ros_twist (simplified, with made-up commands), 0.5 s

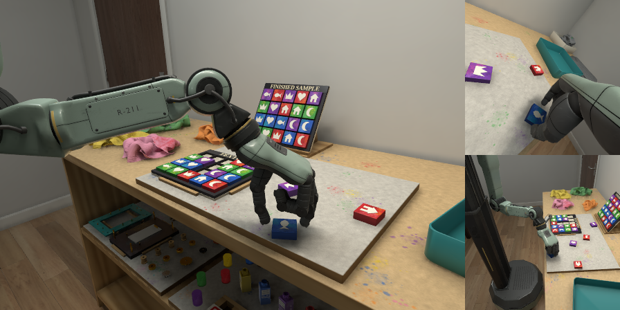R 392 -266 53, 0 0 -100, 53 -85 0, 33, tips 19 21 149, 19 92 150, 8 52 90, -13 48 80. Base. Camera -26 -542 348, 68 65 -33, 68 -73 -5

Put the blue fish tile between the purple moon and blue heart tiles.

twist: {linear: {x: 0.000, y: 0.000, z: -0.024}, angular: {x: 0.00, y: 0.00, z: 0.00}}
gripper: {position: 0.025}
thumb: {thumb_x: 0.000, thumb_y: 0.010, thumb_z: 0.000}
index: {index_x: 0.000, index_y: -0.012, index_z: 0.000}
middle: {middle_x: 0.000, middle_y: 0.000, middle_z: 0.000}
ring: {ring_x: 0.000, ring_y: 0.000, ring_z: 0.000}
cmd_vel: {linear: {x: 0.000, y: 0.000}, angular: {z: 0.000}}
